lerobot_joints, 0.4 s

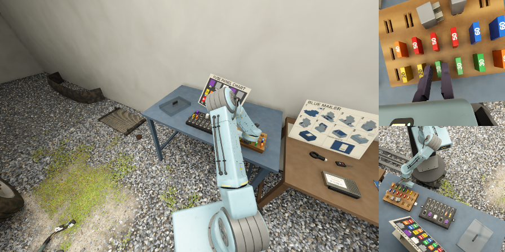R joints 1 54 -48 118 -45 -37 -91, 505 -332 56, 42 -38 -82, -67 -75 0, 19. Torso joints 541. Base. Head -12 43. Camera 21 168 714, 72 -15 -68, -20 -98 0
{"j1.pos": 1.0, "j2.pos": 54.3, "j3.pos": -47.8, "j4.pos": 118.0, "j5.pos": -45.4, "j6.pos": -37.0, "j7.pos": -91.3, "grip.pos": 26, "t1.pos": 541.1, "forward.pos": 0.0, "left.pos": 0.0, "turn_left.pos": 0.0, "pan.pos": -11.5, "tilt.pos": 42.9}

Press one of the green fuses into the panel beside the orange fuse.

{"j1.pos": 0.9, "j2.pos": 54.4, "j3.pos": -48.0, "j4.pos": 118.3, "j5.pos": -44.2, "j6.pos": -37.8, "j7.pos": -91.8, "grip.pos": 0, "t1.pos": 541.1, "forward.pos": -0.1, "left.pos": -0.1, "turn_left.pos": 0.0, "pan.pos": -11.3, "tilt.pos": 42.9}
